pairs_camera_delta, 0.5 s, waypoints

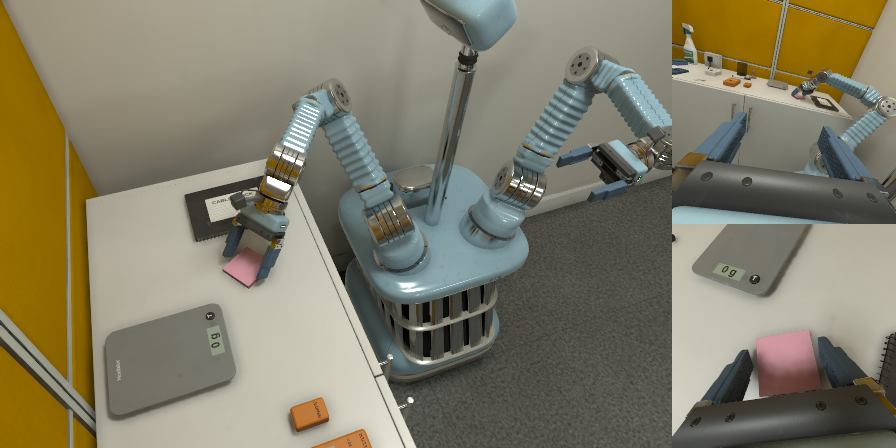R -189 80 1058, -40 90 20, -81 -45 39, 86. L 500 -96 1031, -94 30 -18, -34 -74 58, 94. Camera 872, 1 -66 -75

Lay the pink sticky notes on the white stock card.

R: position x=+0 y=+3 z=+3 rotation rx=-0.3 ry=+0.4 rz=+0.4 grip=-13 | L: position x=+0 y=+0 z=+0
